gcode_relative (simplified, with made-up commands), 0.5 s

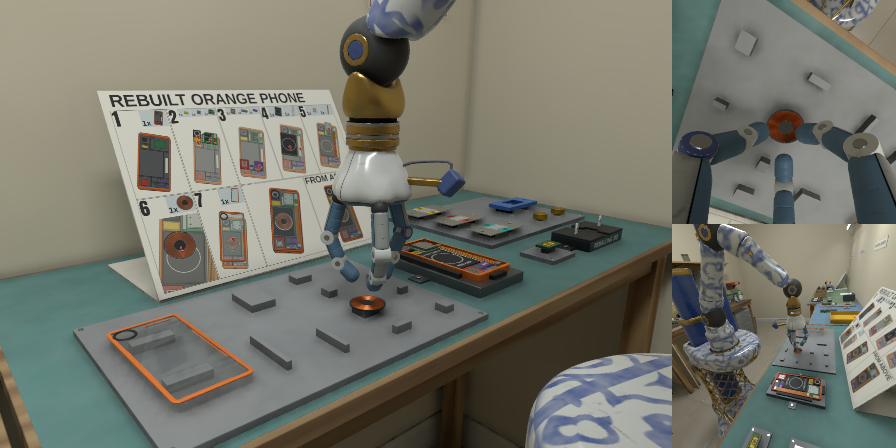R 444 140 49, 1 0 -100, -24 97 0, 28, tips 0 -24 146, 18 11 145, -18 10 145. Camera -64 429 265, 87 -42 -26, -43 -90 0

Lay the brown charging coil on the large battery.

G91 G1 X-1.3 Y3.6 Z-7.0 A0.0 B0.0 C0.0 S35.1
